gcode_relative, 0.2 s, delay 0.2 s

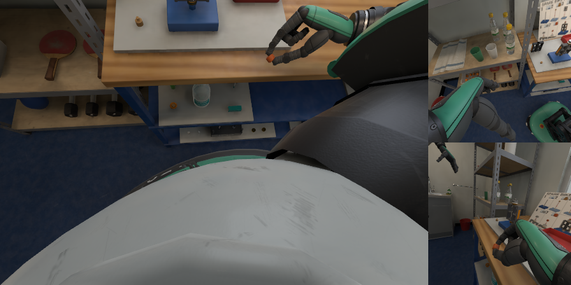R 282 -295 924, 9 68 -73, 84 34 42, 2, tips 15 35 124, 16 59 126, 7 45 64, -10 42 57, -21 41 52. L 401 346 1209, -31 -29 -91, -95 13 29, 96, tips 15 12 123, 21 -106 124, 4 -106 125, -13 -107 122, -28 -104 102. Base. Head -28 69. Camera 107 -26 1244, 18 -17 -97, -47 -88 7

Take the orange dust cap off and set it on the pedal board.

T1 G91 G1 X30.1 Y-17.7 Z12.8 A0.0 B-3.8 C-4.7 S0.1
